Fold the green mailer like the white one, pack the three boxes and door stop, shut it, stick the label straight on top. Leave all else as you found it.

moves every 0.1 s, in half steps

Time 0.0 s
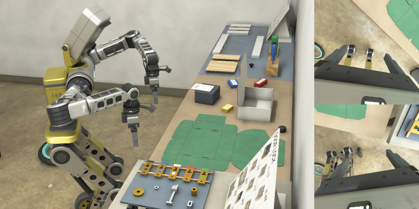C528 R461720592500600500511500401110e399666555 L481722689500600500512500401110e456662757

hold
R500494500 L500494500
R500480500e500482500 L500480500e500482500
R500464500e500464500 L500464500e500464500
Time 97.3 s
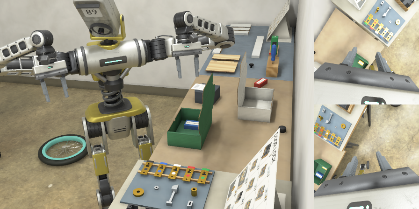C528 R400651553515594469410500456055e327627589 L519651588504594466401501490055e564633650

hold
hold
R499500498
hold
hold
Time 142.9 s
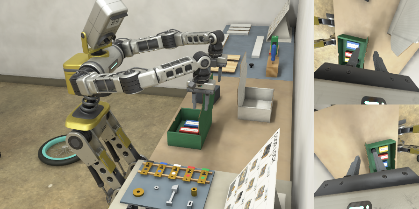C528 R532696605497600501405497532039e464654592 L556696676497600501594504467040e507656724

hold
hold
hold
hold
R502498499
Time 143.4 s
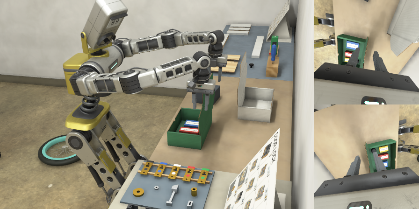C528 R532696605497600500405497532039e464654591 L556696676497600501594503467040e507656724

hold
R503500500
hold
hold
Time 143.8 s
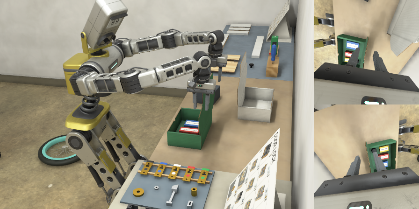C528 R533696605497600500405497532039e464654592 L556696676497600501594503467040e507656724

R498520501 L500520500
R496540501 L498540501500498500500
R496548501 L498548501
R496542501 L498542501
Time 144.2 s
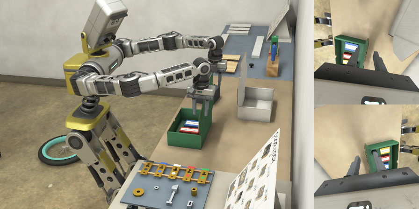C528 R532704605497600500405497532039e464657590 L556704676497600501595503468040e508659726

R496524501 L498526501
R500508500
L500500500
R500500500503500500461 L500500500500500500460
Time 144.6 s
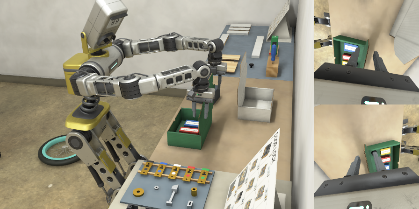C528 R532706605497600501405497532039e463659589 L556706676497600501595503468040e508661727

hold
R500500500500502500500
R500500500
hold
hold
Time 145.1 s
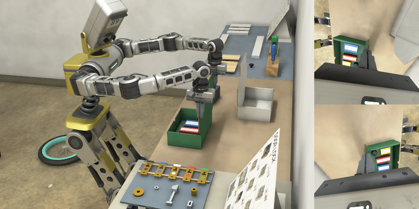C528 R532706605497600502406497533002e463659589 L556706676497600501595503468002e508661727

R494500502498518501500 L494500502500480500500
R488500505498538501500 L489500502500460500500
R482500510498556501500 L483500502500444500500
R481500514498568501500 L479498500500432500500
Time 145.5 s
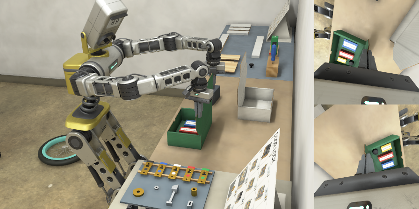C528 R529706606497600501417497556002e462659587 L554706676497600501600503494002e509661730

R483500517497574503500 L476498497502424499500
R486500520497578503500e495488497 L475498493501422502500
R488500523497580503500 L477498488501422502500
R490500525498578501500 L477500486502422499500
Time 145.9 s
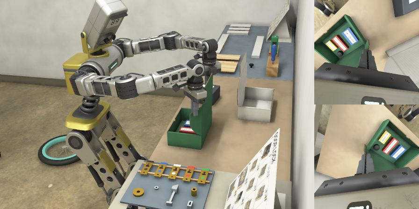C528 R526706610498600501454498589002e460657585 L549706676497600501590502542002e509661733

R489500528497576500500 L476500484500424497500
R488502529497574497500 L473500484499426496500
R487504527498568491500 L471504485495432491500
R485506526497560484500 L470506486493440485500e499492533
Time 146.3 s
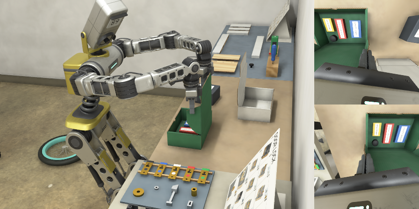C528 R524706615501600500509500600002e458656584 L544706673500600500553500585002e509661736

R480510523496548477500 L469510492489454478500
R474514519496534471500 L468514496486468472500
R471518515492518467500 L467518505485484468500
R468522512488506465500 L468522509486494465500
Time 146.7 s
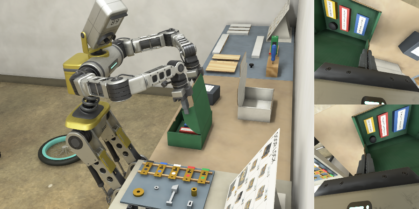C528 R518709620524597492540498592002e451656577 L536709672523597492525502597002e509660747

R468526512487500464500 L468526512487498464500
R469530511487500464500 L468530512489500462500
R471532509487498464500 L469532511489502462500
R472532508487498466500e491520489 L474534509489502462500
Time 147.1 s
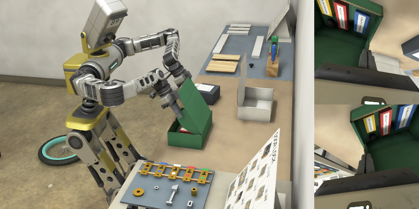C528 R512715623551584482538496592002e445659572 L530715674551584483526504597002e508662755

R478532506487498469500e500518497 L480532507491504465500
R483528504488496474500 L484528506494504471500
R490516504494498484500 L490518504495502485500
L496506501499500496500
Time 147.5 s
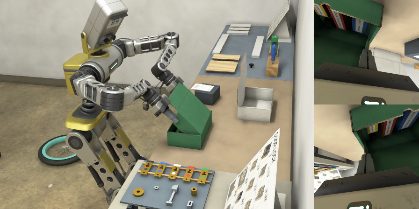C528 R508721624567570477536496593002e445663571 L526721676567571477529504596002e508667756

hold
hold
L500502500500500500522
hold
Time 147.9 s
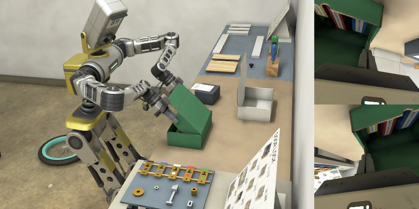C528 R508721624567570477536496593002e445663571 L526721676567571477529504596019e508667756

hold
hold
L500496500
L494490502
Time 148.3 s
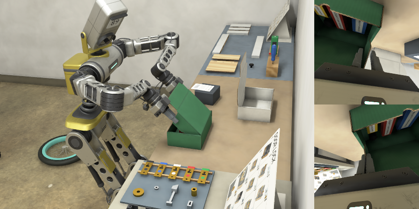C528 R508721624567571477536496593002e445663571 L526720676567571477529504596024e508668756

L484482506
L477476510
L475472511
L486478517
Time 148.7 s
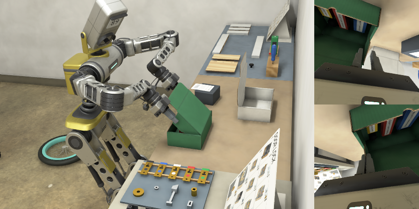C528 R508721624567571477536496593002e445663571 L521715678567570477529504596024e508665757

L501486528500500503493
L523490551504500510500e478482566
L546488571509502519488
L555490569511502525500
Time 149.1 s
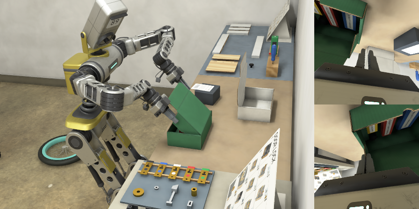C528 R508721624567571477536496593002e445663571 L527713690560578480529503596010e503662770

L551490553512502529500
L542492527512502532500
L535496507512502532497
L529498494512502532500
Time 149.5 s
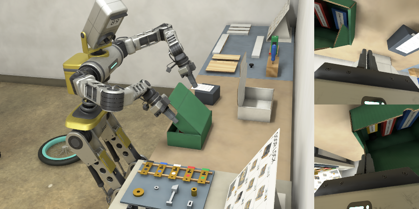C528 R508721624567571477536496593002e445663571 L536711695539591486530501595005e501660774

L528498492512502532500
L526496491512502532500
L525496489512502532495
L524496482512502532500
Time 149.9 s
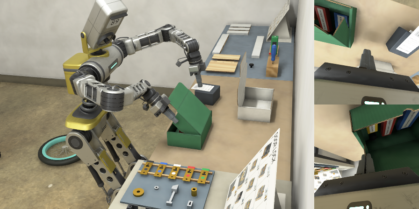C528 R508721624567571477536496593002e446663571 L542710693515599495531501595000e505659764

L518498472512502532500
L500500445508502522500e516494417
L483502419505500512500e510494414
L472506413e506498424
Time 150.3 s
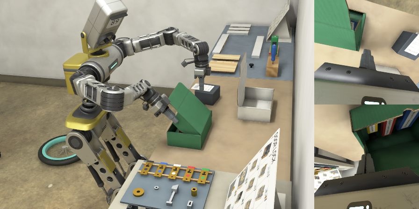C528 R508721624567571477536496593002e446663571 L542710681500600500533500595000e509658746

L468512420
L467516441
L472520461
L483514483
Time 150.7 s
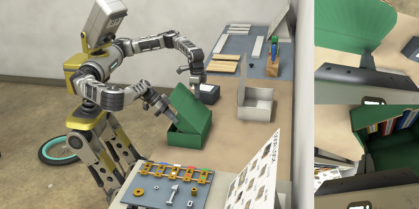C528 R508721624567571477536496593002e446663571 L534714667500600500532500595000e509659735

hold
L500500500
hold
R503500500500500500522
hold
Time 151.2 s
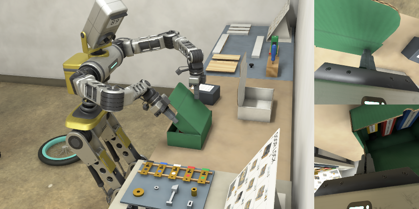C528 R508721624567571477536496593003e446663572 L534714667500600500532500595000e509659735

hold
hold
R497500500
R491492502
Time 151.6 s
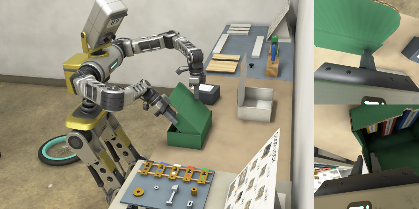C528 R508721624567571477536496593024e446663571 L534714667500600500532500595000e509659735

R484484506
R475474508
R474472507
R478478496
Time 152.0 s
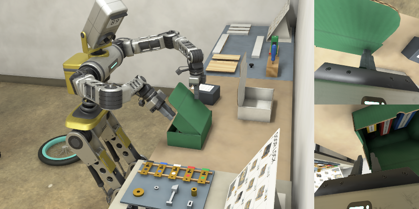C528 R503715625567571477536496593024e444661571 L534714667500600500532500595000e509659735

R480486480500500503503
R481486453503498516500
R478480435506494529500
R474478433508494533500 L493506501
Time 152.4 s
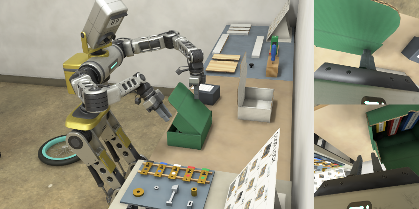C528 R498711614556580481534498594027e431659565 L534714667500600500532500595000e509659735

R473482444508496533509 L487514503
R472488471508496530500e464484492 L482524507
R472496495508498528507e489484499 L480530507
R471502509508500525500 L481534509
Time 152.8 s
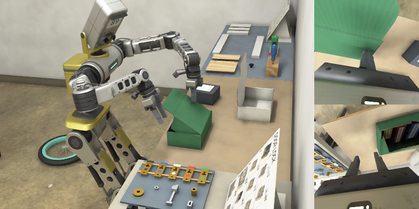C528 R492709609538592488532500595043e422656562 L530719668500600500532500595000e509661737

R471504515508500525508 L482536507
R470502518508500525500 L484540506
R472502519507500523507 L487542506
R473504521507500523500 L490540504
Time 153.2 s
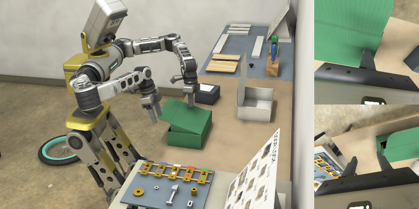C528 R485710613521598493532500595058e425655563 L527727669500600500532500595000e510664739

R473506526508500525508 L494538502
R476510542508500525500 L497530503
R484516558507500523500 L498522501
R500524577506500516500 L500512500
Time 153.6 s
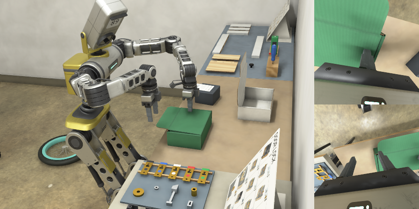C528 R481713624503600499532500595066e433654566 L526733670500600500532500595000e510668739

R515530590e584488549 L500506500
R523534597503500503500
R524534598
R524532598501500502500
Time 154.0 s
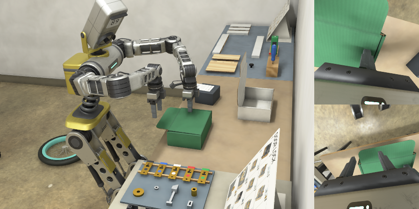C528 R485720645501600500532500595066e452653579 L526733670500600500532500595000e510668739

R523528591501500502500
R514518556
R504506517
hold
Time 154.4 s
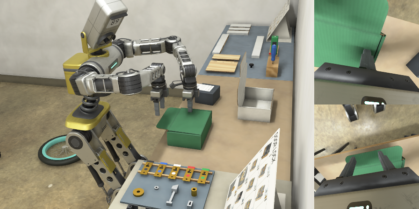C528 R488723655500600500532500595066e462655589 L526733670500600500532500595000e510668739

R500500497500500500500
R502504499
R502528499500502500500
R503550500
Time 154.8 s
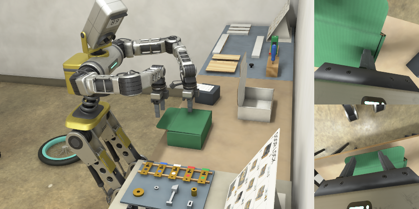C528 R488727655500600500533500594066e463656589 L526733670500600500532500595000e510668739

R503550500
R500538500 L503496500500500500530
R500530500 L516478494
R500526500 L528460481496504501540
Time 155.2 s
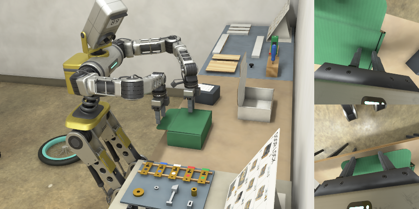C528 R489735655500600500533500594066e464661589 L528730669500600500532501595042e510667739

R502526499 L535462454484512503529
R502526499 L536472429471520504540
R502528499 L534482407463528506527
R503530497 L533490395456532507527
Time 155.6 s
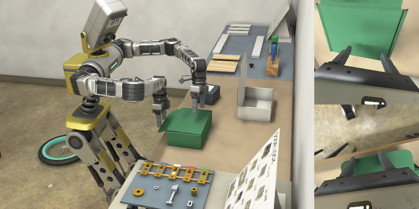C528 R489739655500600500533500594066e465664590 L535724655495598481545519587086e510668732

R506530498e504508505 L532504396456532507500
R506530498e504510505 L528516407460530506500
R506528498 L511530446476518502500
R503526497 L497536484
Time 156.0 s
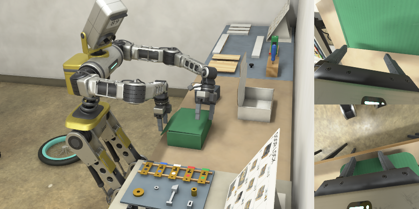C528 R490745654500600500533500595066e465666591 L539729637484589458560543568109e507677719

R499518498 L496524501497500500500
R502506499
L497506500
hold
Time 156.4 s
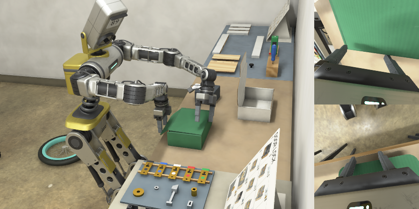C528 R490747654500600500533500595066e466667591 L539730637485589457560543568109e507679720

R506498498
R515492493497502497500
R526484488495502491500
R536470487497500487500 L496502501
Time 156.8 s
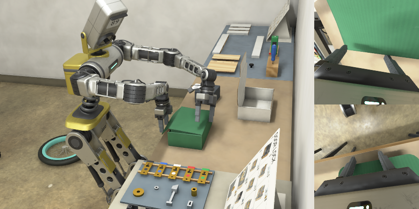C528 R493745653503600499532501595066e466666591 L539731637485589457560543567110e507679720

R539458487495502485500
R535450488495502485500
R531450489495502485500
R529458488495502485500
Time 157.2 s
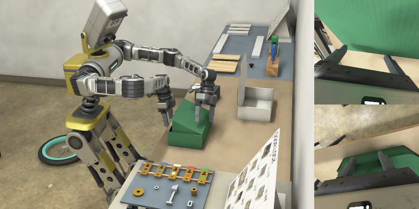C528 R498737651511599496532500595066e465661590 L539731637486589457560543567110e507679720

R531468489497502487500
R531482489496502490500
R529494488498502491500
R519498491498500494500
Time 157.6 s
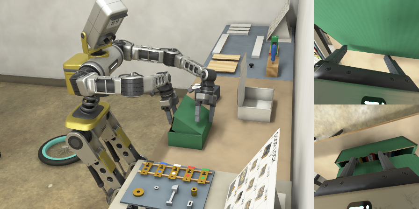C528 R505733649519598494533500595066e464658590 L539731637485589457560543567110e507679720

hold
hold
L496510501500502500500
L496518501500506497500
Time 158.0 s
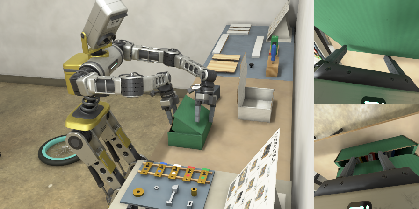C528 R505733649519598493532500595066e464658590 L539731637486589457562542566109e507679720

L496522501499510496500
L494520502499512496500
L492522507500510497500
L491526508502510496500
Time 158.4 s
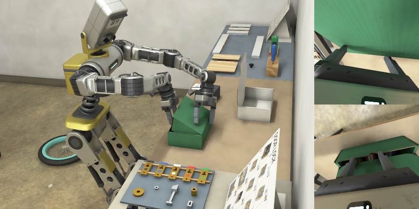C528 R504733649519598493532501595066e464659590 L539733637485588454567543561110e507681721

R502494499 L491530508503512495500
R497494500500500497500 L491534508505512493500
R483490504 L497524505
R468482506 L498522504
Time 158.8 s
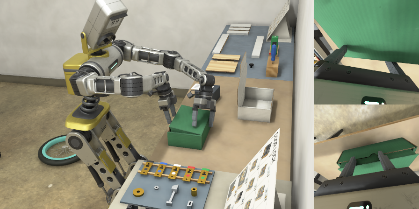C528 R502732649519598493532500595066e464658590 L538737637485588455571541557110e507683722

R455468494503500503500e480474483 L500522506
R448462479502500506500 L501520504
R466474482501500504500 L501516504
R489492494
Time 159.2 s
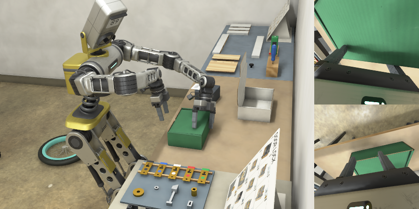C528 R493726647517598494532500595066e459653585 L538739637485588455571541557110e506684722

hold
R500500500
R498496494 L503502503
R491474463 L511466501
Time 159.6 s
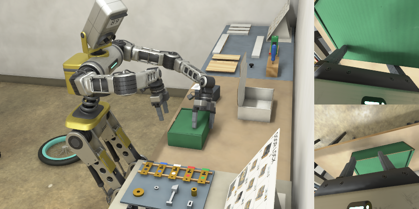C528 R493725645517598494532500595066e458653584 L538739637485589456571541557109e506684722

R489452430501500504490 L520424501
R510456414504500510500 L510402512502504493500
R537472415505500515480 L502412536504508486489
R558486423504498517500 L496448572509516477500
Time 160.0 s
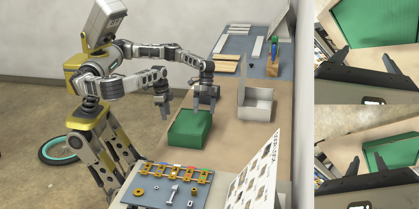C528 R497717627509600497532500595044e446652574 L540720643490591459577533555098e509674726

R566494430506498519489 L490482601511522467491
R570496431506500522500 L487498620511526461500
R572496430506500522500 L485500627513528460492
R549498452503500513500 L486498628513528460500
